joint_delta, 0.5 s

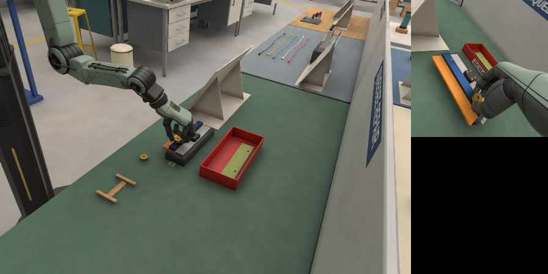R joints 53 3 96 18 -67 -30, 444 -352 74, 0 1 -100, 91 -42 0, 19, tips 19 35 148, 31 74 150, 8 74 149, -13 51 67. Torso joints 825. Base. Camera 118 -1179 712, 38 72 -57, 91 -41 10

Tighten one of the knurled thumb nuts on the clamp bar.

R403471534233536943485t502509498i499496499m500496498r500500500 B500500500
